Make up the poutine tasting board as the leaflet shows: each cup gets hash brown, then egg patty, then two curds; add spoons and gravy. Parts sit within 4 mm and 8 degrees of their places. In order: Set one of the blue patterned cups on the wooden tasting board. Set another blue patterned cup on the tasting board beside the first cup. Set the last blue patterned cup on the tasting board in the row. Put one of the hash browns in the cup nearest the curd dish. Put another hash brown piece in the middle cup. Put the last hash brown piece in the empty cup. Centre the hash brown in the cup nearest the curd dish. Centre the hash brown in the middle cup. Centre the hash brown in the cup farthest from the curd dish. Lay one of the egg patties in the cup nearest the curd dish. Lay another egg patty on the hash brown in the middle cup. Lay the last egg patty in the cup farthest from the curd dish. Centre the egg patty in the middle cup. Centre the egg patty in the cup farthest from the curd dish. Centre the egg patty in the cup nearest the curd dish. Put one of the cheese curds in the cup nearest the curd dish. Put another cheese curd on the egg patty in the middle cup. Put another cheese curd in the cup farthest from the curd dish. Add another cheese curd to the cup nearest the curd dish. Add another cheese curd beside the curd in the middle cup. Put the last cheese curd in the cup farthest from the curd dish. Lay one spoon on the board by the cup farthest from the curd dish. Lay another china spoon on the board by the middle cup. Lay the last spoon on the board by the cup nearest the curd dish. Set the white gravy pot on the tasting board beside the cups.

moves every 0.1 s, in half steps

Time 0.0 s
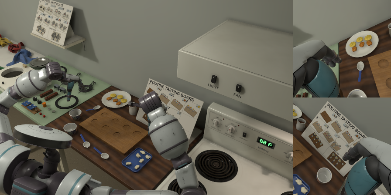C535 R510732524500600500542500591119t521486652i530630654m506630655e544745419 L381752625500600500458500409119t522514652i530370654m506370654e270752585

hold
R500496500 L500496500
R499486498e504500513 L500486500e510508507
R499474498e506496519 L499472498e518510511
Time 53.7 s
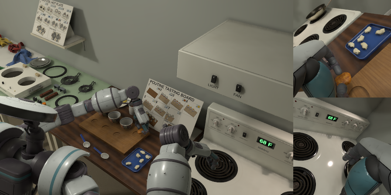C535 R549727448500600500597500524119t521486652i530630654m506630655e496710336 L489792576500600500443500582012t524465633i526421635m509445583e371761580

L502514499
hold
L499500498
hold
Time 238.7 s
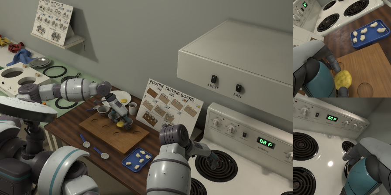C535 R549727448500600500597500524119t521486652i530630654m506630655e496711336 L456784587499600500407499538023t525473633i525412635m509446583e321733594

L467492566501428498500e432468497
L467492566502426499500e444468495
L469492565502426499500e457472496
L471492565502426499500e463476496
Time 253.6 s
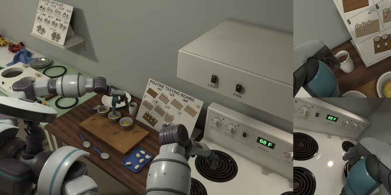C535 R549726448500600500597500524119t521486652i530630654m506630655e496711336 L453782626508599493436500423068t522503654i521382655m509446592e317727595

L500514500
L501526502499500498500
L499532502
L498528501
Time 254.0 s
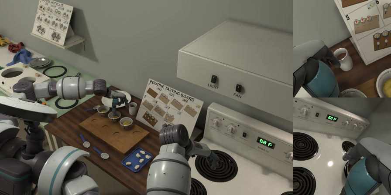C535 R549727448500600500597500524119t521486652i530630654m506630655e496711336 L453787626509599492436500423068t521503654i521382655m509446592e316730594

L499518498
L500506500
hold
L500500500
hold
L500502500
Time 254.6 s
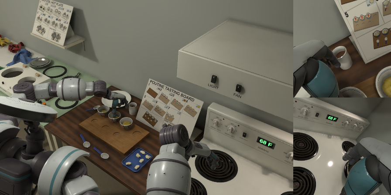C535 R549727448500600500597500524119t521486652i530630654m506630655e496711336 L453789626509599492436500423068t521503654i521382655m509446592e316731594

L500504500
L500504500
L500504500
L500504500
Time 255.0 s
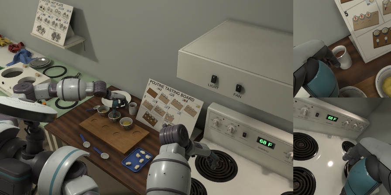C535 R549727448500600500597500524119t521486652i530630654m506630655e496711336 L453789626509599492436500423068t521503654i521382655m509446592e316732594

L500506500
Le500494500
L500504500
L500504500
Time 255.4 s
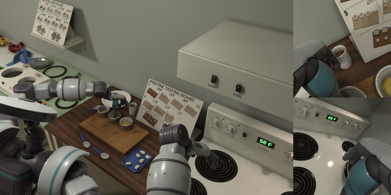C535 R549726448500600500597500524119t521486652i530630654m506630655e496711336 L453790626509599492436500423068t521503654i521382655m509446592e316731594

L500508500
L500500500
hold
Lt500499500
hold
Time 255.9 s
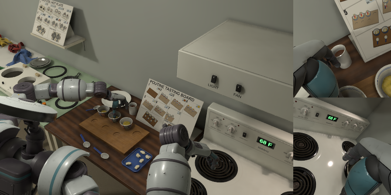C535 R549727448500600500597500524119t521486652i530630654m506630655e496711336 L453790626509599492436500423068t521503653i521382655m509446592e316732594

hold
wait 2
L497502503
L496502507
L494502508
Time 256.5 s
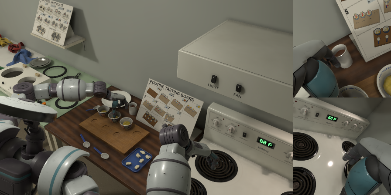C535 R549727448500600500597500524119t521486652i530630654m506630655e496711336 L452791627509599492436500423068t521503653i521382655m509446592e316732594

L496502507
L497502505t500499499
L499500502
L500490500
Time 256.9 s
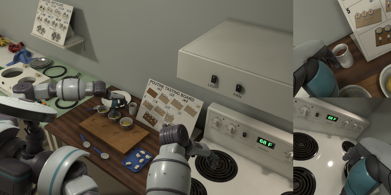C535 R549727448500600500597500524119t521486652i530630654m506630655e496711336 L452791628509599492436500423068t522502653i521382655m509446592e315732594

L500476500
L500466500
L500466500t500501501
L502478499
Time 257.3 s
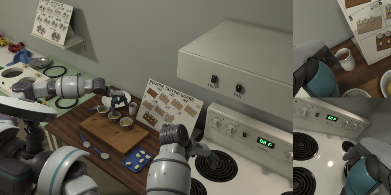C535 R549726448500600500597500524119t521486652i530630654m506630655e496711336 L452784628509599493436500423068t522502653i521382655m509446592e315729594

L500492500
hold
hold
L500492500t500499500
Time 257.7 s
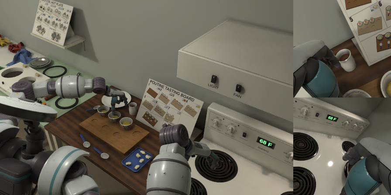C535 R549727448500600500597500524119t521486652i530630654m506630655e496711336 L451784628509599492436500423068t522503653i521382655m509446592e315729594

L500482500t500496500i500504500
L500470500t500492500i500507500e498478501
L498460499t500490500i500510500
L485440498503502503500t500490500i500510500
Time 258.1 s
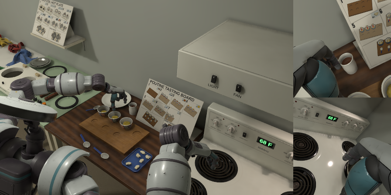C535 R549726448500600500597500524119t521486652i530630654m506630655e496711336 L451778628509599493436500423058t522495654i521389655m509446592e315725594

L468430497506502507500t500491497i500510495
L455430496509500510500t500490490i501510489
L452442493507500510500t501490486i502509485e474456495
L463460494507500508500t502491483i501504491
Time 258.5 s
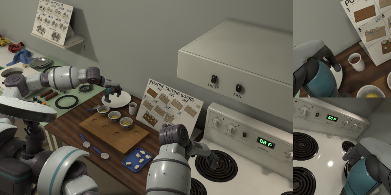C535 R549726448500600500597500524119t521486652i530630654m506630655e496711336 L441763627503600499435501424035t523480643i523404642m509446592e309717594

L474476497504500507500t502495490i502503492
L487492498t500497494i501503494
Lt500499497
Lt501500498
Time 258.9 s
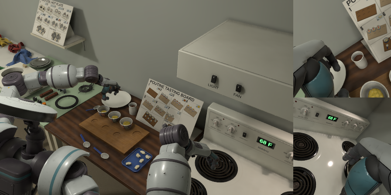C535 R549727448500600500597500524119t521486652i530630654m506630655e496711336 L439761626500600500435500424029t524476634i524408635m509446592e307715593

Lt501500499
L499502502t499503504i499497504
L496512509t498506510i498495509
L492528521499500496500t496508515i498495513
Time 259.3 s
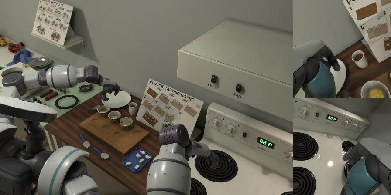C535 R549727448500600500597500524119t521486652i530630654m506630655e496711336 L439762628500600500435500424035t523480640i523403642m509446592e307715593

L483548536496500493500t498508515i498494515
L475564549494500493500t500510510i499489510e472538496
L474570553493500492500t502510505e474538495
L477566550493500492500t502510501i500488501e480538495
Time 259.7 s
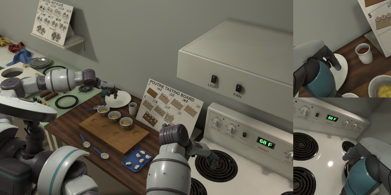C535 R549726448500600500597500524119t521486652i530630654m506630655e496711336 L434776638506600495435500424053t523492653i521392654m509446592e302723592

L482552539494500493500t503511501i500489501e484532496
L488532524496500495500t502509500e489520497
L495518510t498505500i500496500
Lt497502500
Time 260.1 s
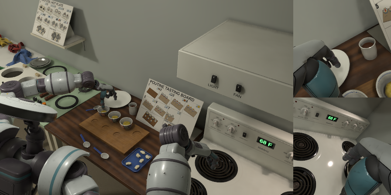C535 R549726448500600500597500524119t521486652i530630654m506630655e496711336 L432782642509599493435500424067t523502653i521382655m509446592e300727592

hold
hold
L496514501
L496528501500498500500
L496536501
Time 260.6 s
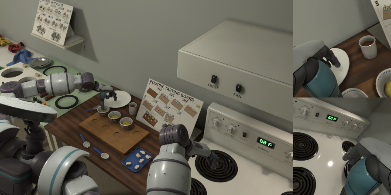C535 R549727448500600500597500524119t521486652i530630654m506630655e496711336 L432785642509599493436500423068t522502653i521382655m509446592e300729592

L498530501
L500518500
hold
hold
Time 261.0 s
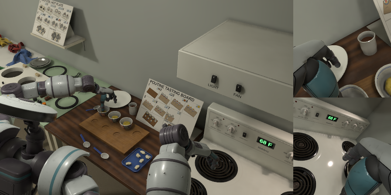C535 R549726448500600500597500524119t521486652i530630654m506630655e496711336 L432789642509599493436500423068t522502653i521382655m509446592e300731592

hold
L500502500
L500504500
L500504500
L500504500
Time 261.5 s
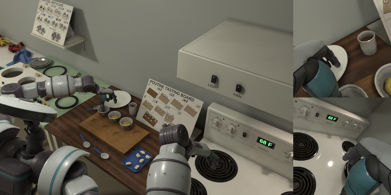C535 R549727448500600500597500524119t521486652i530630654m506630655e496711336 L432789642509599493436500423068t522502653i521382655m509446592e300731591

L500504500
L500504500
L500504500
L500506500
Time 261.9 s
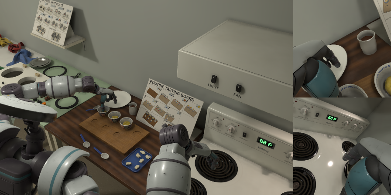C535 R549727448500600500597500524119t521486652i530630654m506630655e496711336 L432790642509599493436500423068t522502653i521382655m509446592e300732591

hold
L500504500
L500506500
L500500500t499499500
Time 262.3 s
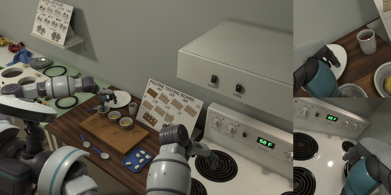C535 R549726448500600500597500524119t521486652i530630654m506630655e496711336 L432791642509599493436500423069t522503653i521382655m509446592e300732591

hold
hold
hold
Lt500499500
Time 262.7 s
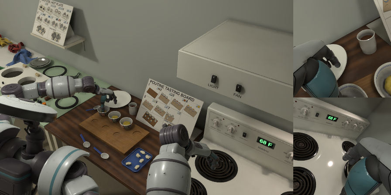C535 R549727448500600500597500524119t521486652i530630654m506630655e496711336 L432791642509599493436500423068t521503653i521382655m509446592e300732591

hold
hold
L501502504
L500502506
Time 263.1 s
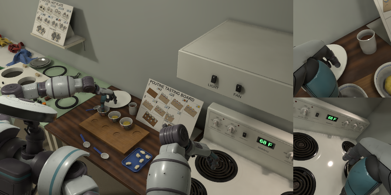C535 R549726448500600500597500524119t521486652i530630654m506630655e496711336 L432791642509599493436500423068t521503653i521382655m509446592e300732591

L502502508
L502502508
L502502508
L502502508
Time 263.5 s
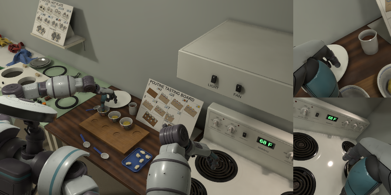C535 R549727448500600500597500524119t521486652i530630654m506630655e496711336 L432791644508599493436500423069t521503653i521382655m509446592e301732592

L502502506t500498500
hold
L501494502
L500482500
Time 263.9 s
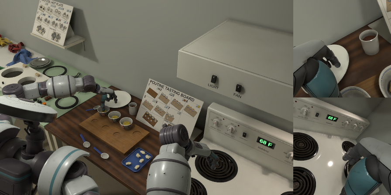C535 R549727448500600500597500524119t521486652i530630654m506630655e496711336 L432790645508599493436500423067t521502653i521382655m509446592e301732592

L500470500
L500464500t500501500
L500472500
hold
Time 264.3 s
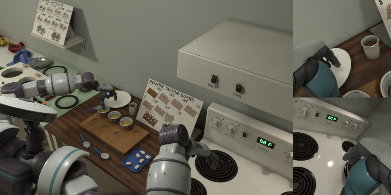C535 R549726448500600500597500524119t521486652i530630654m506630655e496711336 L432784645509599493436500423067t521502653i521382655m509446592e301730592

hold
hold
hold
L500492500t500496500i500503500
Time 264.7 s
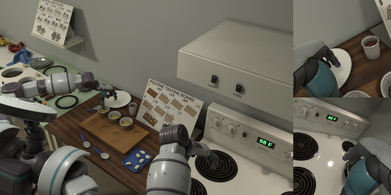C535 R549727448500600500597500524119t521486652i530630654m506630655e496711336 L432784645509599493436500423068t521502653i521382655m509446592e301730592

L502482499t500493500i500506500
L501466498t500490500i500509500e498478501
L502452493501500502500t500489500i500510500
L511434472503500503500t500490497i500511496
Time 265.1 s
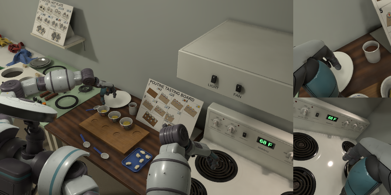C535 R549726448500600500597500524119t521486652i530630654m506630655e496711336 L432776644508599493436500423051t522491653i521393655m509446592e301726592

L522426448506500507500t501489490i501511490
L529434433509502510500t502489484i502510485
L529448429507502510500t502491485i502507488e528454504
L523466443505500509500t500495498i501504496m500500499e524464503
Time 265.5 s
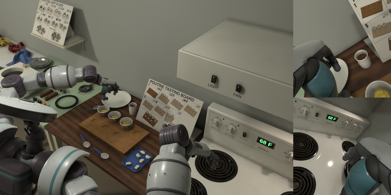C535 R549727448500600500597500524119t521486652i530630654m506630655e496711336 L438763630502600499435501424031t524477637i524406639m509446592e305718593

L516478462504500505500t499498495i501502495m500500501
L507494481t501499496
L501496496t501500494m500500501
Lt502501498
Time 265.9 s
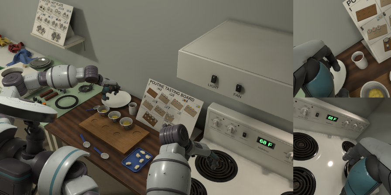C535 R549727448500600500597500524119t521486652i530630654m506630655e496711337 L439761626501600500436501424029t524476634i524407636m509446593e307716593

hold
L502500499t499503504i499498504
L515508494500504500500t497506510i498497508
L533520484498510499500t495508514i497492514
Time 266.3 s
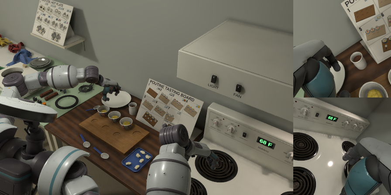C535 R549726448500600500597500524119t521486652i530630654m506630655e496711337 L441762625501600500434501425035t523481640i523404642m509446593e308716593

L558534471497516497500t498508514i498493514
L578546461494520495500t501508510i499489510e554526507
L592554452494524495500t502512506i500491505e564530506
L600556450494526493500t502512502i500488501e572536504
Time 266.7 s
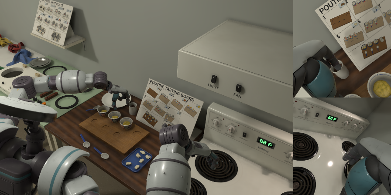C535 R549726448500600500597500524119t521486652i530630654m506630655e496711336 L458772617503600496423500436054t523493653i521391654m509446593e319721595

L596556451494526493500t502511500i500490500e573540502
L583550457494524493500t501508500e562536499
L561538468494518495500t498504500
L540524480497510497500
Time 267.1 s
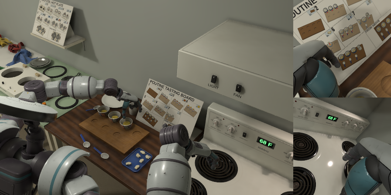C535 R549727448500600500597500524119t521486652i530630654m506630655e496711336 L475781608505599491414499449068t523502653i521383654m509446593e333728595

L520510490499504496500
hold
hold
hold
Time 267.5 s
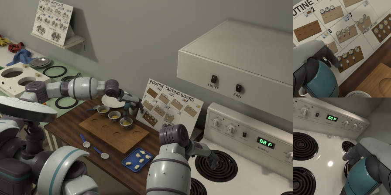C535 R549726448500600500597500524119t521486652i530630654m506630655e496711336 L476782608506599491413501450068t522502653i521383654m509446593e335730595

L500514500
L502526499498500501500
L502534499
L500528500
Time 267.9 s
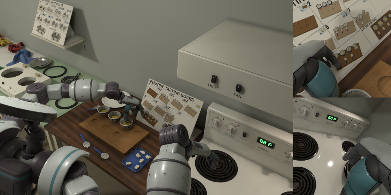C535 R549727448500600500597500524119t521486652i530630654m506630655e496711336 L476786608506599490413500450068t522502653i521383654m509446593e335733594

L498518501
hold
hold
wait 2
L500502500
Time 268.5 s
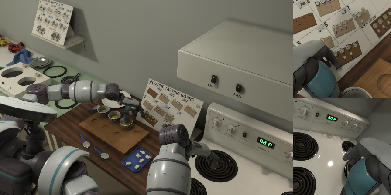C535 R549727448500600500597500524119t521486652i530630654m506630655e496711336 L476789608506599490413500450068t522502653i521383654m509446593e335734594

L500504500
L500504500
L500504500
L500504500
